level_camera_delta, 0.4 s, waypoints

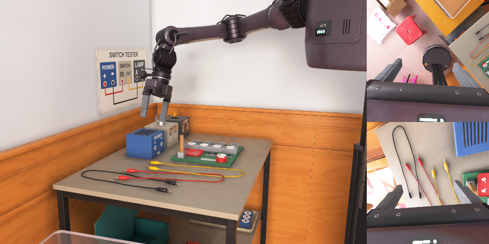R -105 228 1182, -19 95 -24, 47 30 83, 110. L 127 -110 602, 0 100 0, -34 0 94, 110. Base. Camera 413, 0 21 98, 100 0 0

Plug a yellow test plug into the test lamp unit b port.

R502577462538495497500 L500500500500500500500 B500500500
